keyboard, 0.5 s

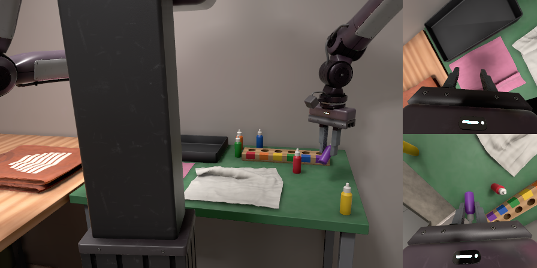R 335 330 905, -3 100 0, -63 -1 78, 22. L -182 271 1030, 3 94 34, 63 24 -73, 50. Base. Camera 416, -1 29 96, 100 4 0

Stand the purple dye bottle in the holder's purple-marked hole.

R> d9 r9 w37 i11 q14 l9 x8
